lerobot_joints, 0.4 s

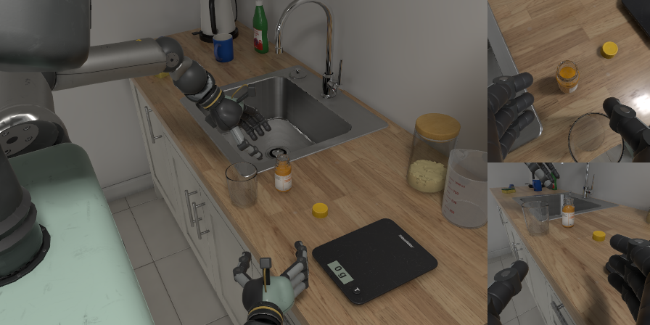R joints -13 -7 -41 102 -15 -19 73, 410 262 96, 55 82 -15, 84 -54 9, 87, tips 0 -54 145, 23 51 147, 0 51 147, -23 51 147. L joints 100 92 -108 90 -47 17 151, 537 565 152, 55 -28 -79, -52 -86 -5, 74, tips 0 47 145, 23 -45 147, 0 -45 147, -23 -45 147. Torso joints 848. Camera 123 -301 790, 32 74 -59, 90 -44 -7
{"right_j1.pos": -12.9, "right_j2.pos": -6.7, "right_j3.pos": -41.0, "right_j4.pos": 102.5, "right_j5.pos": -15.1, "right_j6.pos": -18.6, "right_j7.pos": 73.5, "right_grip.pos": 69, "right_thumb_x.pos": 0.0, "right_thumb_y.pos": -53.5, "right_thumb_z.pos": 144.7, "right_index_x.pos": 23.0, "right_index_y.pos": 51.0, "right_index_z.pos": 146.6, "right_middle_x.pos": 0.0, "right_middle_y.pos": 51.0, "right_middle_z.pos": 146.6, "right_ring_x.pos": -23.0, "right_ring_y.pos": 51.0, "right_ring_z.pos": 146.6, "left_j1.pos": 99.6, "left_j2.pos": 92.4, "left_j3.pos": -108.5, "left_j4.pos": 90.2, "left_j5.pos": -46.6, "left_j6.pos": 17.2, "left_j7.pos": 150.9, "left_grip.pos": 59, "left_thumb_x.pos": 0.0, "left_thumb_y.pos": 46.8, "left_thumb_z.pos": 145.3, "left_index_x.pos": 23.0, "left_index_y.pos": -45.3, "left_index_z.pos": 146.6, "left_middle_x.pos": 0.0, "left_middle_y.pos": -45.3, "left_middle_z.pos": 146.6, "left_ring_x.pos": -23.0, "left_ring_y.pos": -45.3, "left_ring_z.pos": 146.6, "t1.pos": 847.9}

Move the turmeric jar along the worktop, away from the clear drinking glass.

{"right_j1.pos": -12.0, "right_j2.pos": -6.6, "right_j3.pos": -42.5, "right_j4.pos": 101.3, "right_j5.pos": -12.6, "right_j6.pos": -18.2, "right_j7.pos": 78.6, "right_grip.pos": 69, "right_thumb_x.pos": 0.0, "right_thumb_y.pos": -53.6, "right_thumb_z.pos": 144.6, "right_index_x.pos": 23.0, "right_index_y.pos": 51.2, "right_index_z.pos": 146.6, "right_middle_x.pos": 0.0, "right_middle_y.pos": 51.2, "right_middle_z.pos": 146.6, "right_ring_x.pos": -23.0, "right_ring_y.pos": 51.2, "right_ring_z.pos": 146.6, "left_j1.pos": 99.2, "left_j2.pos": 91.8, "left_j3.pos": -109.2, "left_j4.pos": 89.5, "left_j5.pos": -45.5, "left_j6.pos": 17.7, "left_j7.pos": 155.6, "left_grip.pos": 59, "left_thumb_x.pos": 0.0, "left_thumb_y.pos": 46.2, "left_thumb_z.pos": 145.1, "left_index_x.pos": 23.0, "left_index_y.pos": -45.2, "left_index_z.pos": 146.7, "left_middle_x.pos": 0.0, "left_middle_y.pos": -45.2, "left_middle_z.pos": 146.7, "left_ring_x.pos": -23.0, "left_ring_y.pos": -45.2, "left_ring_z.pos": 146.7, "t1.pos": 848.6}
